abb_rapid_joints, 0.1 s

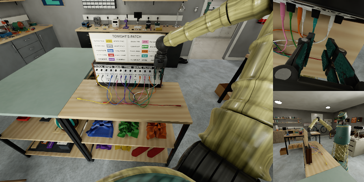R joints 169 49 -13 108 -53 -57 51, 589 -603 161, 1 0 -100, -70 -72 -1, 28. Torso joints 624. Base. Head -37 40. Camera 117 -52 622, 61 -46 -65, -60 -80 0
MoveAbsJ [168.7,48.9,-13.0,108.1,-53.5,-56.9,50.5], vmax, fine, tool0;
g_MoveTo 28.1;
Set_torso [623.9];
Set_base [0.0,0.0,0.0];
Set_head [-37.0,40.4];

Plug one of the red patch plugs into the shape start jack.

MoveAbsJ [169.8,42.0,-20.1,111.1,-45.5,-51.0,52.7], vmax, fine, tool0;
Set_base [-0.1,0.0,0.0];
